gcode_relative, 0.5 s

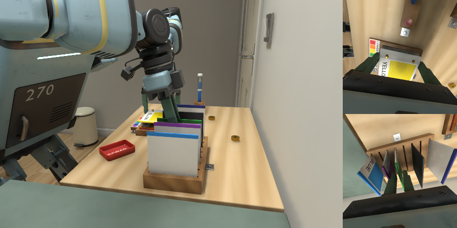R 551 -55 121, 25 7 -97, -21 98 1, 17. L 396 188 53, 0 0 -100, 98 21 0, 103. Base. Camera 755 -526 320, -39 86 -33, 91 40 -2

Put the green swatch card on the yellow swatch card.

T1 G91 G1 X-0.1 Y0.0 Z0.1 A0.0 B0.0 C0.0 S0.2
T2 G91 G1 X0.0 Y0.0 Z-11.6 A0.0 B0.0 C0.0 S93.5
